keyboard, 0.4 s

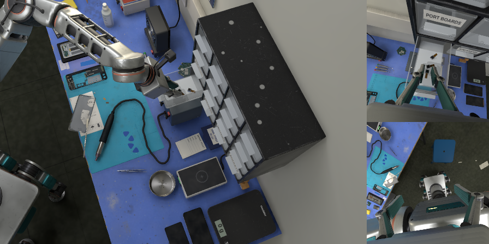R -496 841 126, 0 100 0, -40 0 -91, 144. L 20 1006 479, 47 87 18, 36 0 -93, 21. Camera 1339, 4 94 34, 100 -5 0

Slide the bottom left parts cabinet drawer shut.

L> a9 r39 s3
